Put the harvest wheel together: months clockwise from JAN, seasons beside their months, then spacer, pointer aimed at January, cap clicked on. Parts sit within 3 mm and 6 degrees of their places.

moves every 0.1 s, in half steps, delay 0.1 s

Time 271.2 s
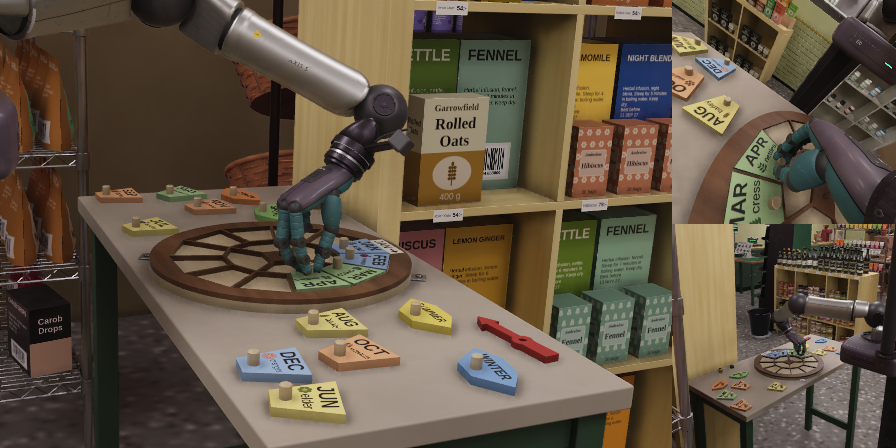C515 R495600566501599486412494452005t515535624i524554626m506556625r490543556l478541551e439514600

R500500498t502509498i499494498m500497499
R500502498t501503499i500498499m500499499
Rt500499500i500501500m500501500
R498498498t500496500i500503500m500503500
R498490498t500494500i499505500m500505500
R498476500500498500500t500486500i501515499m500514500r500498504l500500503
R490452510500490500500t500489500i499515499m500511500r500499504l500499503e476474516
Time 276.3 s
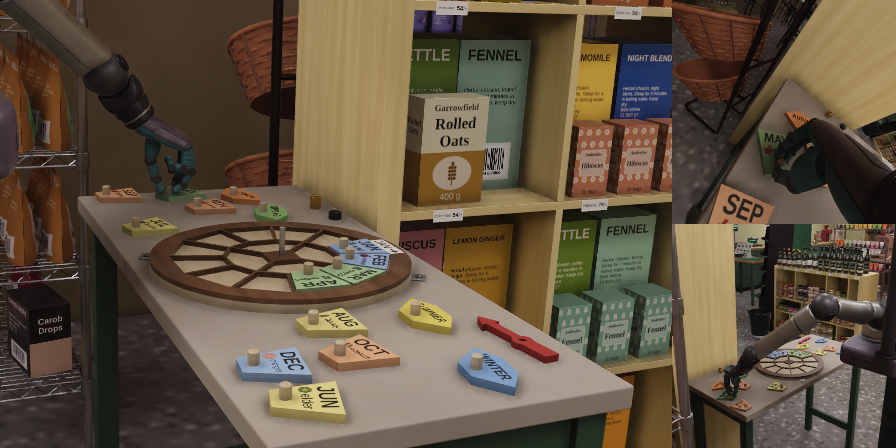C515 R428604684500600500592500539010t515532625i524557626m506557625r490541566l479539560e361497614

R500494498t501515496i499495498m500496498l501501497
R500484498r500500497
R504460488500506500500t501511497r500500497l501500497
R512432472500516500500m499495498r500500497l500500498
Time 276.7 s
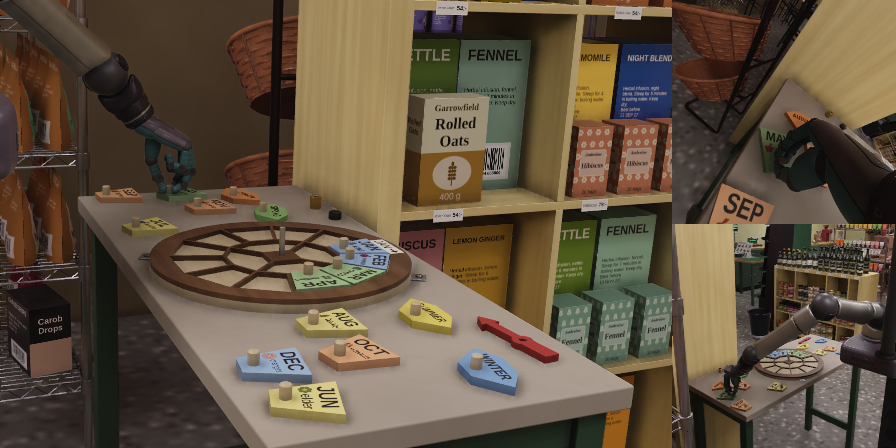C515 R428603684500600500592500539006t515537624i524558625m507558625r490541563l479539557e361497614

R525414442502534498500r500500497l500500498
R543414403502558496500r500500497l500500498
R554434371502576496500l500501498
R566460351502590496500r500501497l500501498
